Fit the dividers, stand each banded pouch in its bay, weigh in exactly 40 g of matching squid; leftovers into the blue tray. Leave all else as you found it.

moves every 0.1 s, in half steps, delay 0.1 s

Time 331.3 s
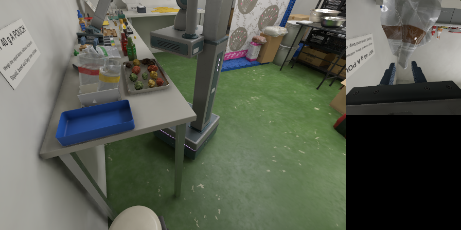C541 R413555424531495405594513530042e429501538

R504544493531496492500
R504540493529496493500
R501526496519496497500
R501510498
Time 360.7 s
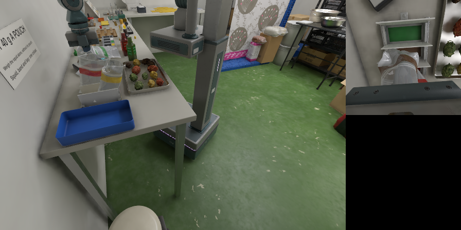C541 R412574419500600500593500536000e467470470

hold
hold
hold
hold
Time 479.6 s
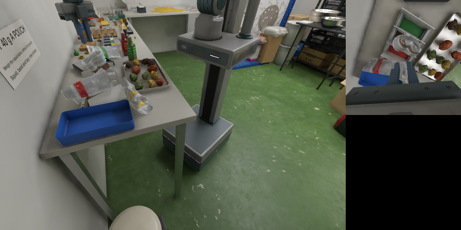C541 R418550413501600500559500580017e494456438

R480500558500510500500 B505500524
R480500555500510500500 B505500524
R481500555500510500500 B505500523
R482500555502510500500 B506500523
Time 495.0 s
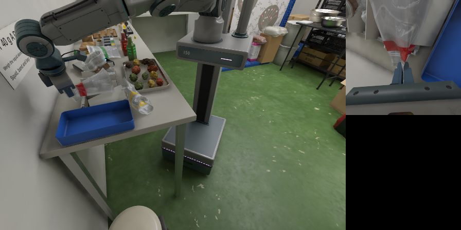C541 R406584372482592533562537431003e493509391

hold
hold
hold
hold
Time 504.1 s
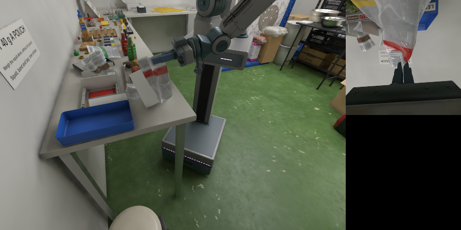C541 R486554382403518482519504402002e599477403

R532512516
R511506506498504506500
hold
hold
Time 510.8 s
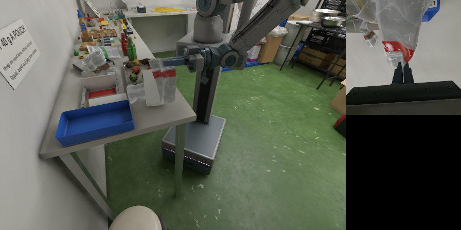C541 R493556385401504486514500401002e607487404

hold
hold
hold
hold
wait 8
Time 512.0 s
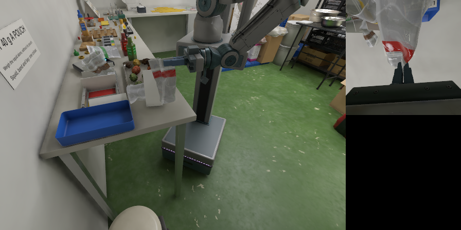C541 R493556385401504486514500401002e607487404

hold
hold
hold
hold
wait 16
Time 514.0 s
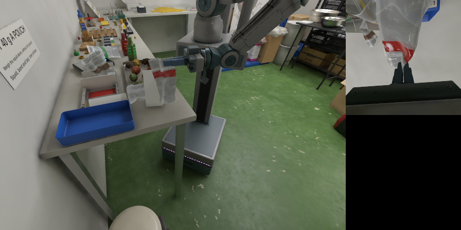C541 R493556385401504486514500401002e607487404

hold
hold
hold
hold
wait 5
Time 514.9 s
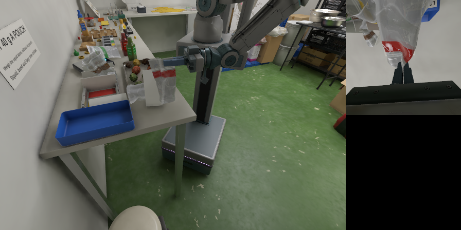C541 R493556385401504486514500401002e607487404

hold
hold
hold
hold
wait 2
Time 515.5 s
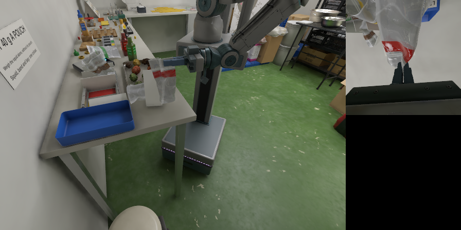C541 R493556385401504486514500401002e607487404

hold
hold
hold
hold
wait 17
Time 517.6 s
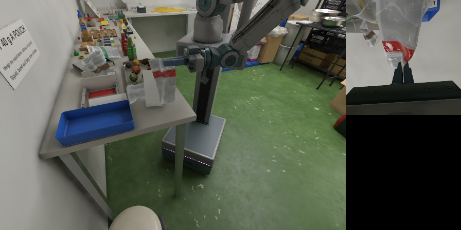C541 R493556385401504486514500401002e607487404

hold
hold
hold
hold
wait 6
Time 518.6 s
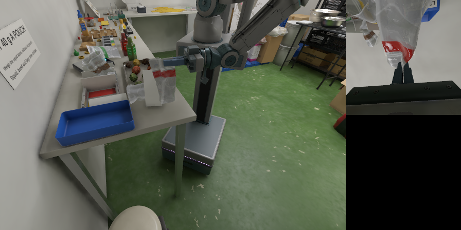C541 R493556385401504486514500401002e607487404

hold
hold
hold
hold
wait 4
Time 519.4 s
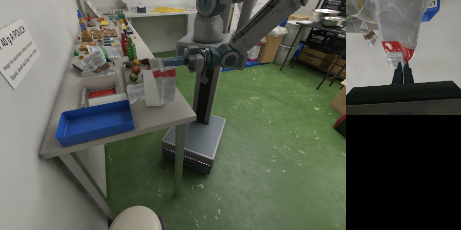C541 R493556385401504486514500401002e607487404

hold
hold
hold
hold
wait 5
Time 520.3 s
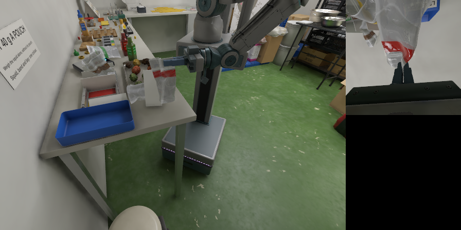C541 R493556385401504486514500401002e607487404

hold
hold
hold
hold
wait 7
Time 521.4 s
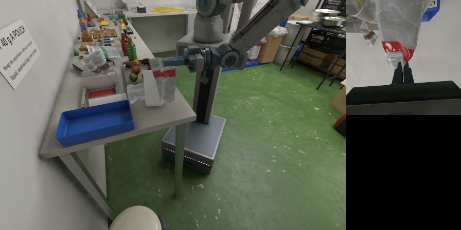C541 R493556385401504486514500401002e607487404

hold
hold
hold
hold
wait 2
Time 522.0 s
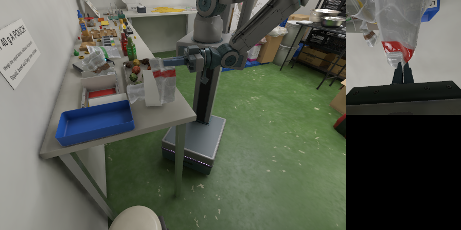C541 R493556385401504486514500401002e607487404

hold
hold
hold
hold
hold
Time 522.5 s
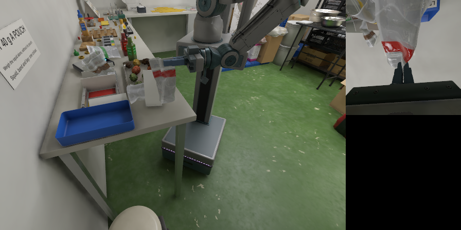C541 R493556385401504486514500401002e607487404

hold
hold
hold
hold
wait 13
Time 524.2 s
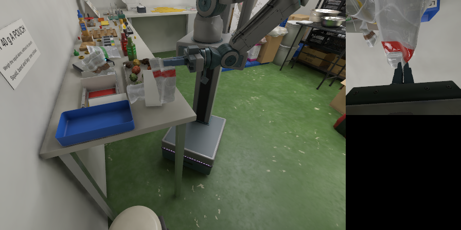C541 R493556385401504486514500401002e607487404

hold
hold
hold
hold
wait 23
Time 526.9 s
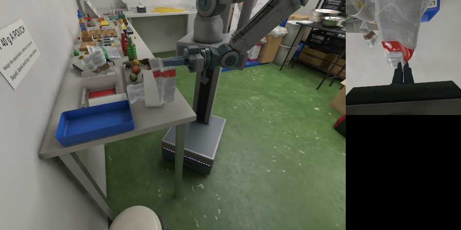C541 R493556385401504486514500401002e607487404

hold
hold
hold
hold
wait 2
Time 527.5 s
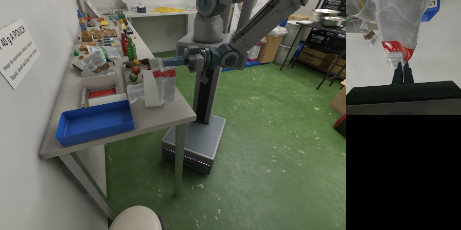C541 R493556385401504486514500401002e607487404

hold
R508500503
R516500504
R521500506
R522502504
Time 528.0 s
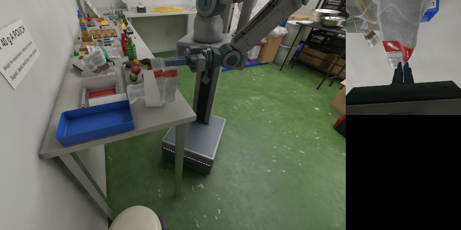C541 R496556386401504486514500401002e608487405

R522502504
R520502503
R511500504
hold
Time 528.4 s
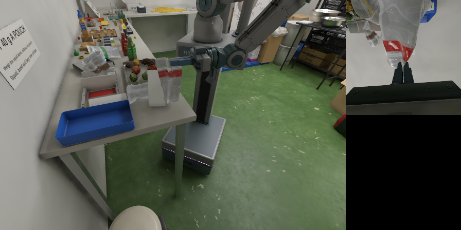C541 R500557387401504486514500401002e610485407

hold
hold
hold
hold
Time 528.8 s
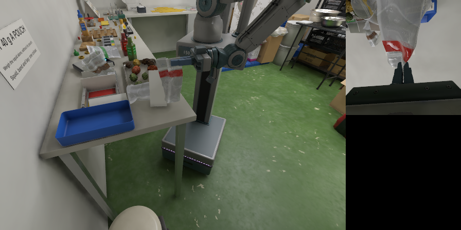C541 R500557387401504486514500401002e610485407

hold
hold
hold
hold
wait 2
